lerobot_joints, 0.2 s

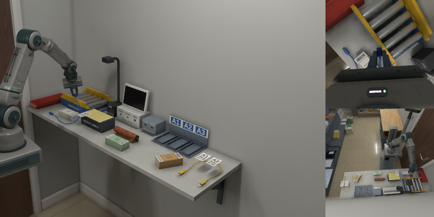R joints -22 26 1 104 18 29 -56, 577 258 137, 28 29 -92, 89 -44 13, 15. Torso joints 546. Base. Camera -458 -1614 913, 64 67 -38, 73 -68 5
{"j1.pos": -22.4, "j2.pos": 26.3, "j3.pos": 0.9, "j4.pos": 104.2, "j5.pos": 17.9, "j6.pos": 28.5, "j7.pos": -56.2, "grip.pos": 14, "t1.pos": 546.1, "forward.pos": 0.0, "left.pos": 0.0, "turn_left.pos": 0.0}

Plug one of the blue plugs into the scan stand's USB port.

{"j1.pos": -23.2, "j2.pos": 26.0, "j3.pos": -3.6, "j4.pos": 104.5, "j5.pos": 17.5, "j6.pos": 29.1, "j7.pos": -48.9, "grip.pos": 0, "t1.pos": 546.2, "forward.pos": 0.0, "left.pos": 0.0, "turn_left.pos": 0.0}
